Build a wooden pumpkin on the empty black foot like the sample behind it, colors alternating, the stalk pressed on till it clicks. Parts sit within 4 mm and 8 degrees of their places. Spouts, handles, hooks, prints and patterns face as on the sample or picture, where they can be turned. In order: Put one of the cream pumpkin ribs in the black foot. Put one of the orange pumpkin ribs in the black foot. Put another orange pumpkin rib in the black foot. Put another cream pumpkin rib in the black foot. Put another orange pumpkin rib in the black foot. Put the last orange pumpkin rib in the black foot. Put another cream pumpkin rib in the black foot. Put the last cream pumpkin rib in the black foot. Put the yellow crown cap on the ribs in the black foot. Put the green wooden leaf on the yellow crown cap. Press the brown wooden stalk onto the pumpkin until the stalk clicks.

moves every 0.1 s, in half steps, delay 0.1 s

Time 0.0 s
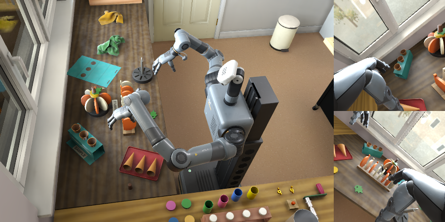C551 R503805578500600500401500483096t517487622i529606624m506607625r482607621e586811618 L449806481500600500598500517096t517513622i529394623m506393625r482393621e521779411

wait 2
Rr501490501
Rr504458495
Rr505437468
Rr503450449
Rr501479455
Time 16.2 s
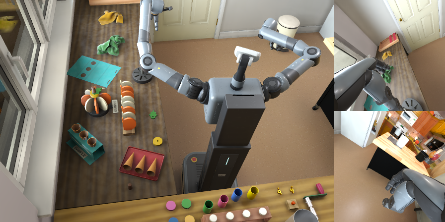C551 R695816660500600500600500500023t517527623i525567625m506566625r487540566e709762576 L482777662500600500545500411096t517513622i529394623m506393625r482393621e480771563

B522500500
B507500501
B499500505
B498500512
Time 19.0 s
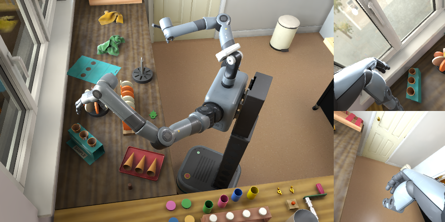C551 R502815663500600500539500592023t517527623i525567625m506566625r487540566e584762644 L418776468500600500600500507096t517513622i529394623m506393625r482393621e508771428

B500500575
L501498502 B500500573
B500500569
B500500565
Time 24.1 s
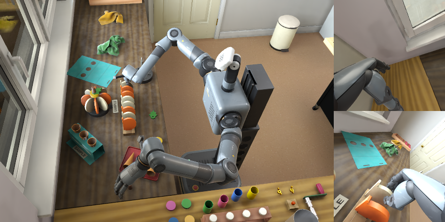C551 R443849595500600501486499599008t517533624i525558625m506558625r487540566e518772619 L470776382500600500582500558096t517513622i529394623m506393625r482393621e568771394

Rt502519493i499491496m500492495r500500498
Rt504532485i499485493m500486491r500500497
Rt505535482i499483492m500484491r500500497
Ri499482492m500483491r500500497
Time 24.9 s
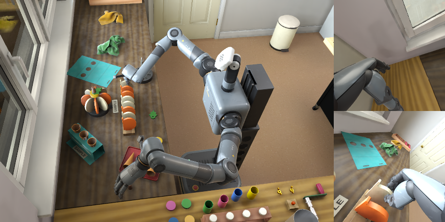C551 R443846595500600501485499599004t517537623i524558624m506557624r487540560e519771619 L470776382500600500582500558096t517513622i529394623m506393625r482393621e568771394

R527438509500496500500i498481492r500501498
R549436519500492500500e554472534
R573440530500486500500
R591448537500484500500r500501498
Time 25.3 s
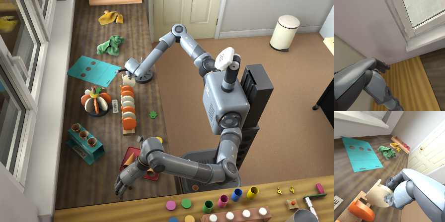C551 R450833598500600501480499598004t517537623i524558625m506557624r487541558e531766627 L470776382500600500582500558096t517513622i529394623m506393625r482393621e568771394

R594458545500484500500
R588464554500482500500
R577474570502482499500
R564482585502484499500
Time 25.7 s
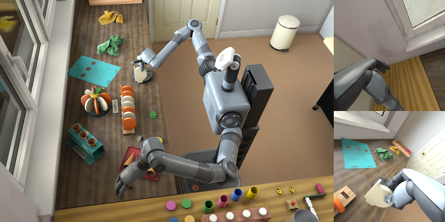C551 R470824608499600500467499595004t517537623i524558625m506557624r487542556e557768638 L470776382500600500582500558096t517513622i529394623m506393625r482393621e568771394

R555490596500484500500e622526511
R542500598500484500500e613530503
R521512602500484500500
R501524603502484499500
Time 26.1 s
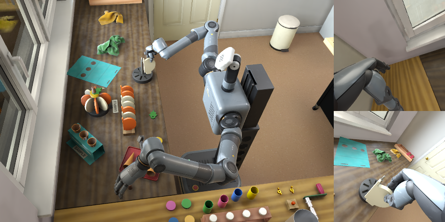C551 R481823629499600500456500590004t517537623i524558625m506557624r487542556e581773638 L470776382500600500582500558096t517513622i529394623m506393625r482393621e568771394

R486534596502484499500
R480544585500486500500
R481554561501490502500
R487558532501494502500
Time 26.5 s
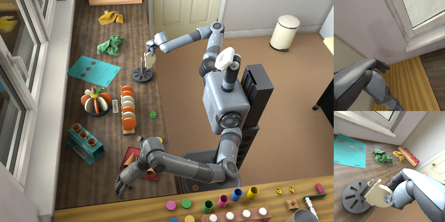C551 R479832649501600500446501584004t517537623i524558625m506557624r487542556e583772638 L470776382500600500582500558096t517513622i529394623m506393625r482393621e568771394

R490544511e486504504
R496526500
R498512497
hold
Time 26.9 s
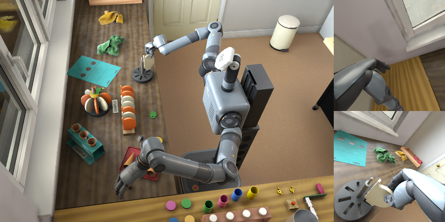C551 R478840652500600500444500583004t517537623i524558625m506557624r487542556e581772638 L470776382500600500582500558096t517513622i529394623m506393625r482393621e568771394

hold
hold
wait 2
R497498499
hold
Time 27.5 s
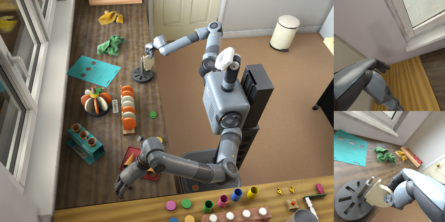C551 R477841652500600500444500583004t517537623i524558625m506557624r487542556e581772638 L470776382500600500582500558096t517513622i529394623m506393625r482393621e568771394

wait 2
R500500500
R500504500499498503500
R501508502499496503500
R501510502501496502500
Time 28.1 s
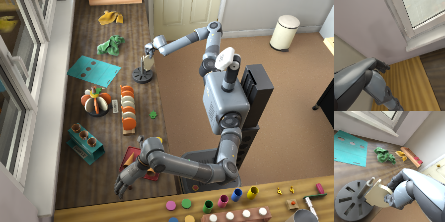C551 R477841652499600500443499582004t517537623i524558625m506557624r487542556e581772638 L470776382500600500582500558096t517513622i529394623m506393625r482393621e568771394

R501510502501498502500
R500510500501496502500
R500510500501496502500
R500510500499496503500
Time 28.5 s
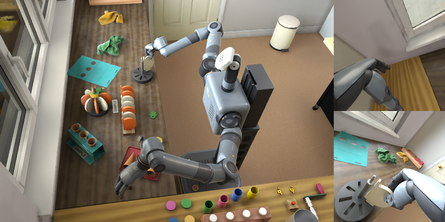C551 R477844652498600501441498581004t517537623i524558625m506557624r487542556e581772638 L470776382500600500582500558096t517513622i529394623m506393625r482393621e568771394

R498510501
R499510503501500502500
R500510500
R500510500
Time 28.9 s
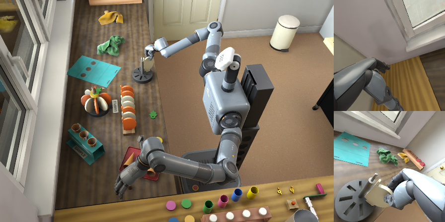C551 R477846652497600501440497580004t517537623i524558625m506557624r487542556e581772638 L470776382500600500582500558096t517513622i529394623m506393625r482393621e568771394

R500510500
R500510500
R500510500
R501510502
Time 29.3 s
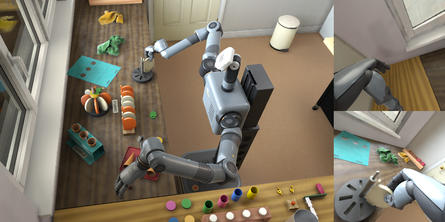C551 R477848652497600501440497580004t517537623i524558625m506557624r487542556e580772638 L470776382500600500582500558096t517513622i529394623m506393625r482393621e568771394

R501510502
R500508500
R502506499
hold
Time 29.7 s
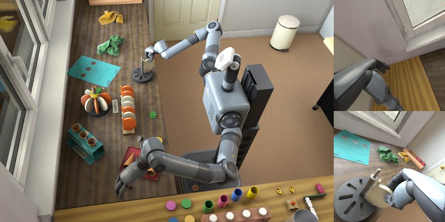C551 R477850652496600501440497580004t517537623i524558625m506557624r487542556e580772638 L470776382500600500582500558096t517513622i529394623m506393625r482393621e568771394

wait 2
R498504501t502517494i499490496m500491496
Rt500499500i500499500m500499500
R500504500i500501500m500501500
Rt500499500i500502500m500502500
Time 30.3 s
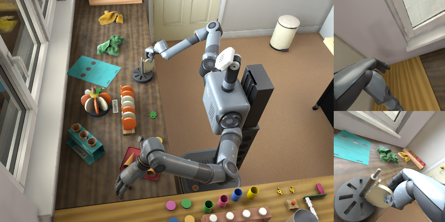C551 R477850652496600501440497580007t517534623i524558625m506557625r487542556e580772638 L470776382500600500582500558096t517513622i529394623m506393625r482393621e568771394

Ri500502500m500502500
Rt500498500i500503500m500503500
Rt500494500i501506500m500506500r500499504
Ri500505500r500499505
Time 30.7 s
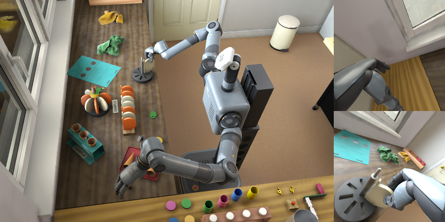C551 R477850652497600501440497580014t516532623i525563625m506562625r487542557e580772638 L470776382500600500582500558096t517513622i529394623m506393625r482393621e568771394

R500498500t500497500i500503500r500499505
R500492500r500499506
R500482500r500499505
R500460500
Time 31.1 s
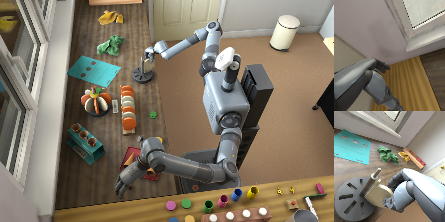C551 R477849652497600501440497580020t516529623i525565625m506565625r487540564e580772638 L470776382500600500582500558096t517513622i529394623m506393625r482393621e568771394

R502438499r500500502
R499422494e520506497
R494416487500502500500e507512500
R485426465499506498500
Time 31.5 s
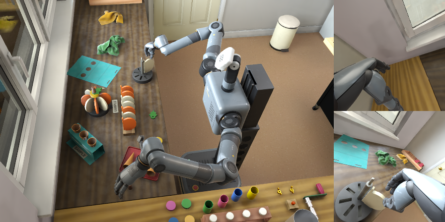C551 R477835651496600501441497580020t516529623i525565625m506565625r487540567e584773638 L470776382500600500582500558096t517513622i529394623m506393625r482393621e568771394

R473444441501512497500t500499500m500501500
R463464422501516497500
R457476411499518498500
R455486405499520498500
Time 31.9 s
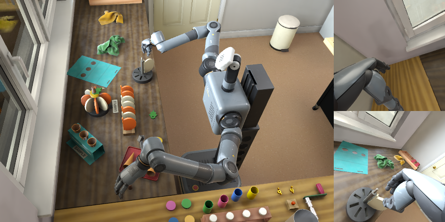C551 R470824638497600501449498586021t516528623i525565625m506566625r487540567e571770639 L470776382500600500582500558096t517513622i529394623m506393625r482393621e568771394

R454498404498520497500
R455506405498518497500
R455510405499518498500
R455518405499520498500
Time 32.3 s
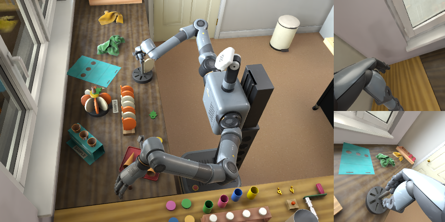C551 R459823614499600501464498593021t516528623i525565625m506566625r487540567e548767635 L470776382500600500582500558096t517513622i529394623m506393625r482393621e568771394

R458524406497520499500i500501500
R459534408497518499500e405490446
R460542412498518497500
R464544423499516498500
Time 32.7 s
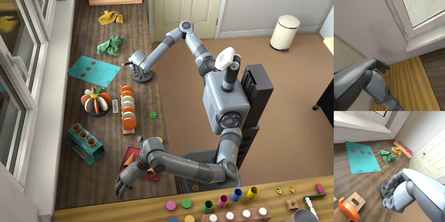C551 R450829596499600501476499597022t516528623i525566625m506566625r487540567e526765623 L470776382500600500582500558096t517513622i529394623m506393625r482393621e568771394

R473548437497514499500
R482538459497510499500
R491526482
R499514494
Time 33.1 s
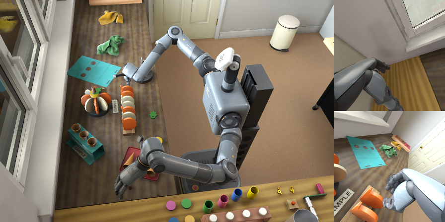C551 R444838584501600500486500599022t516528623i525566625m506566625r487540567e516768615 L470776382500600500582500558096t517513622i529394623m506393625r482393621e568771394

hold
hold
hold
R499504503501500502500
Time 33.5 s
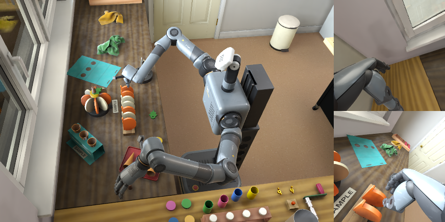C551 R444839584500600500486500599022t516528623i525566625m506566625r487540567e516768615 L470776382500600500582500558096t517513622i529394623m506393625r482393621e568771394

R499510503503500501500
R501518502503500501500
R500526500503500501500
R500530500
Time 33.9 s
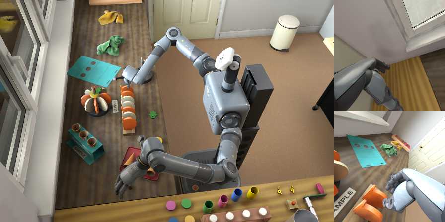C551 R444842584500600501486499599022t516528623i525566625m506566625r487540567e515769615 L470776382500600500582500558096t517513622i529394623m506393625r482393621e568771394

R500530500t500502501i500496500m500497500
R500526500t500504501i499494500m500495500
R500520500t500505500i499494500m500495500
Rt500507500i499494500m500494500
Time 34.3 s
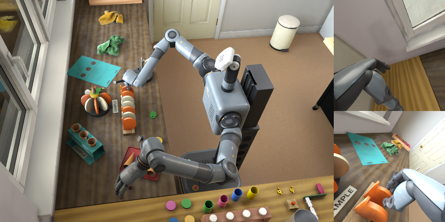C551 R444849584500600502485498599014t516531624i525561625m506562625r487540567e514772614 L470776382500600500582500558096t517513622i529394623m506393625r482393621e568771394

Rt500506500i499494500m500494500
Rt500506500i499493500m500494500
Rt501508497i500495498m500497498
Rt503522491i499490495m500491495r500500498
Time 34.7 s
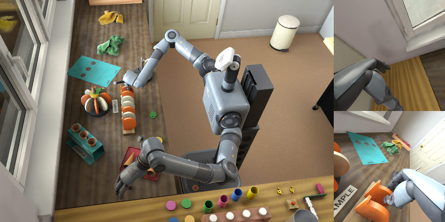C551 R444849584499600502485498599007t516533625i524557626m506557626r487540567e514772614 L470776382500600500582500558096t517513622i529394623m506393625r482393621e568771394

Rt505534483i499484492m500486491r500500497
Rt506536481i498481491m500484490r500500497
Ri498480491m500483491r500500497
Rt505535482r500500497
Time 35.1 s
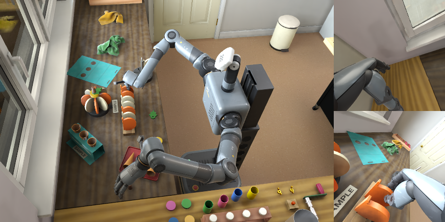C551 R444849584500600502485498599004t516537623i524557625m506557624r487540564e514772614 L470776382500600500582500558096t517513622i529394623m506393625r482393621e568771394

Rr500500497
R500496500r500500497
R500490500
R501474502500498500500r500501497
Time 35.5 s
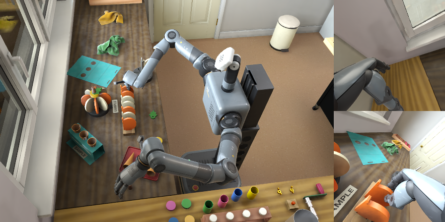C551 R444849585500600502485498599004t516537623i524557625m506557624r487540560e514772614 L470776382500600500582500558096t517513622i529394623m506393625r482393621e568771394

R501456502500494500500e513476506
R498442515500486500500
R492436536501476502500t506534483r500501499
R487438562499468503500
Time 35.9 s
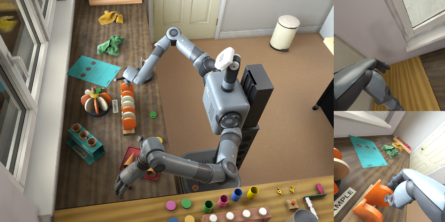C551 R444839587500600502478498597004t516537623i524557625m506558624r487541557e519767618 L470776382500600500582500558096t517513622i529394623m506393625r482393621e568771394

R480446585498466501500
R479454598500464500500
R481458601501462502500
R492464601501462502500
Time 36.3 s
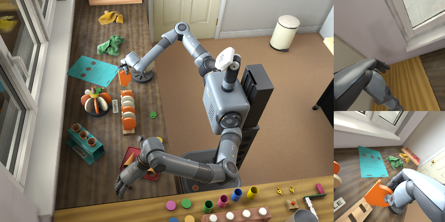C551 R439826609499600501450499586004t516537623i524557625m506557624r487542557e533766629 L470776382500600500582500558096t517513622i529394623m506393625r482393621e568771394

R506472605501464502500
R519482606501464502500
R527490608500464500500
R534496604500464500500
